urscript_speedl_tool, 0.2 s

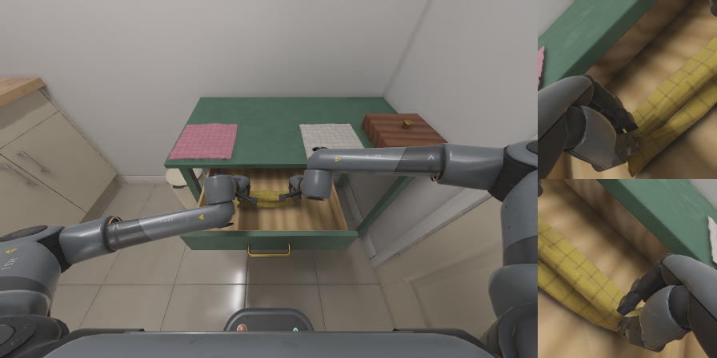R 95 553 390, 0 100 -1, -12 1 99, 0, tips 14 41 122, 24 50 123, 6 45 63, -14 43 57. L -93 555 392, 1 100 2, -16 2 -99, 0, tips 17 -44 121, 25 -59 125, 6 -60 123, -13 -53 121. Base. Head 0 49. Camera 1286, 0 75 66, 100 0 0

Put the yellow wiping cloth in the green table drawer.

speedl(in_tool([0.006, -0.042, 0.032, 0.00, 0.00, 0.00]), a=5) # right
rq_move(255) # right
set_thumb([0.000, 0.000, 0.000]) # right
set_index([0.000, 0.000, 0.000]) # right
set_middle([0.000, 0.000, 0.000]) # right
set_ring([0.000, 0.000, 0.000]) # right
speedl(in_tool([0.007, 0.039, 0.031, 0.00, 0.00, 0.00]), a=5) # left
rq_move(255) # left
set_thumb([0.000, 0.000, 0.000]) # left
set_index([0.000, 0.000, 0.000]) # left
set_middle([0.000, 0.000, 0.000]) # left
set_ring([0.000, 0.000, 0.000]) # left
set_base([0.000, 0.000, 0.00])
set_head([0.00, 0.00])
